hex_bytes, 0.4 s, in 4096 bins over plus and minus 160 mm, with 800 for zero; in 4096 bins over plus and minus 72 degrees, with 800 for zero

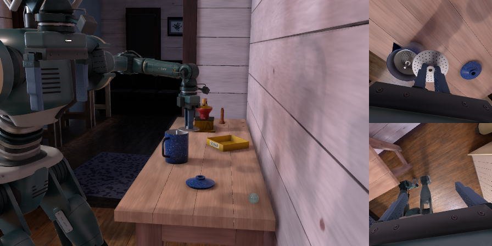R -230 96 659, 0 100 0, -37 0 -93, 110. L 20 296 1366, 1 100 -1, 39 -1 -92, 17. Base. Camera 460, 0 21 98, 100 -1 0

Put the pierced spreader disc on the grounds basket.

8008008008008008000006D753580B7FD802800FFC800800800
